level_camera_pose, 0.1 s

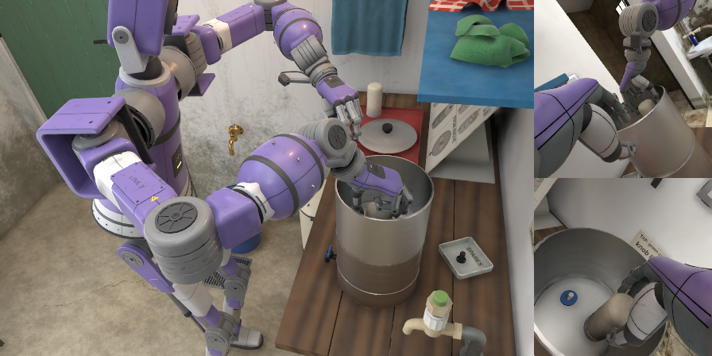R 145 644 600, 0 100 0, 100 0 -4, 54, tips 15 12 124, 24 81 125, 6 81 125, -10 40 66. L 106 586 777, 20 86 -47, -34 51 79, 29, tips 15 -25 124, 24 -69 125, 6 -69 125, -10 -40 66. Base. Camera 921, -8 66 75, 99 12 0
R536661400500600500600500496054t500500500i500500500m500500500r500500500 L526646444520586453466551579029t500500500i500500500m500500500r500500500 B500500500

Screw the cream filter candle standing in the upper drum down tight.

R536661400500600500594500535052t500502500i500498500
